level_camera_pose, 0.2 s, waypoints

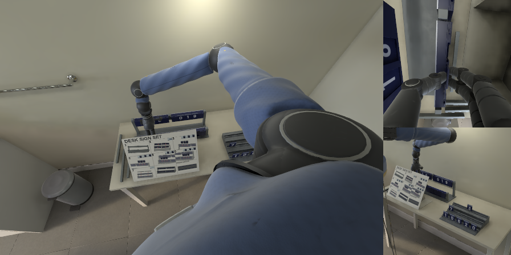R -266 834 582, -1 100 -6, 18 -6 -98, 0, tips 0 -11 176, 15 10 177, -15 10 178. Base. Head -41 52. Camera 952, 0 79 61, 100 0 0
R434709395499600494518494402000t500500500i500500500m500500500 B500500500 E500500

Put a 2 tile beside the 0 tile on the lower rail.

R434711396499600494518494402000t500498500i500502500m500502500 E501500
